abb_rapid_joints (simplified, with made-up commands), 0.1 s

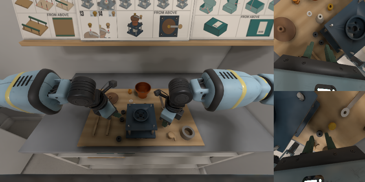R joints 116 38 -104 120 86 -79 -151, 405 -143 908, 0 0 -100, 80 -60 0, 37. L joints 113 44 -96 127 73 -65 -146, 432 99 946, 24 -31 -92, -79 -61 0, 38. Torso joints 437. Base. Head 0 46. Camera 177 0 1350, 70 0 -72, 0 -100 0
T_ROB_R: MoveAbsJ [115.9,38.5,-103.7,120.0,86.1,-78.7,-151.2], v10, fine, tool0;
T_ROB_R: g_MoveTo 36.7;
T_ROB_L: MoveAbsJ [112.5,44.2,-96.1,126.6,73.4,-65.5,-146.4], v10, fine, tool0;
T_ROB_L: g_MoveTo 37.6;
Set_torso [437.5];
Set_base [0.0,0.0,0.0];
Set_head [0.0,45.7];

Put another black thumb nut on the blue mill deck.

T_ROB_R: MoveAbsJ [115.9,38.6,-103.7,120.1,86.1,-78.7,-151.2], v10, fine, tool0;
T_ROB_L: MoveAbsJ [108.7,43.7,-97.6,125.5,69.7,-60.3,-152.5], v300, fine, tool0;
Set_head [0.0,45.6];
